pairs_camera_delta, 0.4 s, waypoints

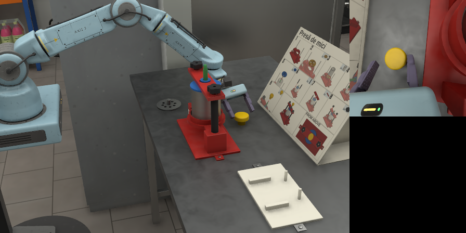R 192 -8 1483, 38 89 -24, -88 27 -38, 68. Base. Camera 736, -5 -88 -47

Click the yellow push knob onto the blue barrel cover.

position x=+7 y=+12 z=-1 rotation rx=+0.0 ry=-0.1 rz=-0.1 | base forward=+0 left=+0 turn_left=+0.0
